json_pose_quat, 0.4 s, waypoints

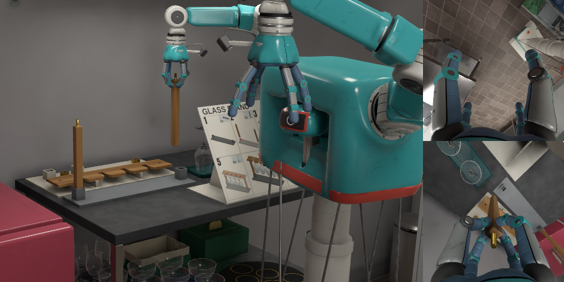R 176 -634 309, -1 1 -100, 97 23 0, 14, tips 0 -13 121, 14 0 121, 0 14 121, -13 0 121. L 436 398 436, 0 0 -100, 0 -100 0, 126, tips 0 73 123, 73 0 123, 0 -73 123, -73 0 123. Base. Camera 1046 1419 656, -43 -87 -23, -90 43 3
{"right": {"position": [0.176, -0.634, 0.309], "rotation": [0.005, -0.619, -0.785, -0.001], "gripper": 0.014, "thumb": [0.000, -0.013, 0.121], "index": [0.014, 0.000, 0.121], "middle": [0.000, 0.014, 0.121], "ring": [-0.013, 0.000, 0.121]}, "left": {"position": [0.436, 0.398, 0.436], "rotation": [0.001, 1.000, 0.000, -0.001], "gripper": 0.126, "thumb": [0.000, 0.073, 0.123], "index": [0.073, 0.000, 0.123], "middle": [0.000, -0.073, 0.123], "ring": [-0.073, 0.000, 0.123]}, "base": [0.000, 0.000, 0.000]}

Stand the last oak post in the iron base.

{"right": {"position": [0.184, -0.580, 0.267], "rotation": [0.003, -0.616, -0.788, -0.004], "gripper": 0.000, "thumb": [0.000, 0.003, 0.110], "index": [-0.011, 0.001, 0.104], "middle": [0.001, -0.011, 0.105], "ring": [0.013, 0.001, 0.102]}, "left": {"position": [0.435, 0.398, 0.436]}}
